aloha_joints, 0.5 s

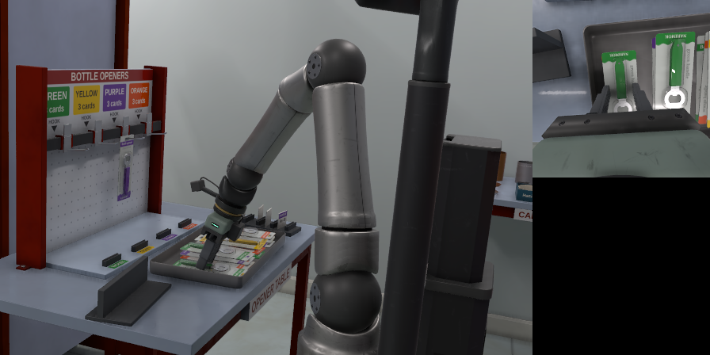R joints 54 11 14 125 22 31 -62, 406 -251 813, 34 2 -94, 7 -100 0, 40. Torso joints 339. Base. Camera -153 1003 1279, 32 -93 -19, -94 -34 7
[0.949, 0.196, 0.247, 2.183, 0.382, 0.548, -1.089, 0.37, 0.339, 0.000, 0.000, 0.000]

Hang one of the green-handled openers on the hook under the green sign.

[0.948, 0.198, 0.247, 2.183, 0.382, 0.545, -1.090, 0.00, 0.339, 0.000, 0.000, 0.000]
